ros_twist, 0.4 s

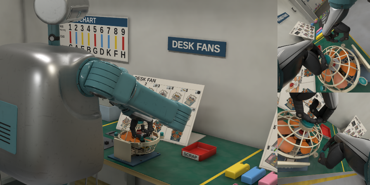R 421 -72 911, 0 0 -100, 89 -46 0, 2, tips 18 34 107, 18 58 110, 6 45 63. L 493 8 948, 0 -2 -100, -27 96 -2, 0, tips 18 -40 105, 20 -50 106, 6 -45 63. Base. Camera -754 -1112 1478, 72 65 -23, 67 -74 1

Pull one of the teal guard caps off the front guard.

right_twist: {linear: {x: -0.005, y: -0.095, z: -0.153}, angular: {x: 0.01, y: 0.01, z: 0.21}}
right_gripper: {position: 0.000}
right_thumb: {thumb_x: -0.003, thumb_y: -0.013, thumb_z: 0.009}
right_index: {index_x: -0.003, index_y: 0.011, index_z: 0.011}
right_middle: {middle_x: 0.000, middle_y: 0.000, middle_z: 0.000}
left_twist: {linear: {x: 0.000, y: 0.000, z: 0.000}, angular: {x: 0.00, y: 0.00, z: 0.00}}
left_gripper: {position: 0.000}
left_thumb: {thumb_x: 0.000, thumb_y: 0.000, thumb_z: 0.000}
left_index: {index_x: 0.000, index_y: 0.000, index_z: 0.000}
left_middle: {middle_x: 0.000, middle_y: 0.000, middle_z: 0.000}
cmd_vel: {linear: {x: 0.000, y: 0.000}, angular: {z: 0.000}}
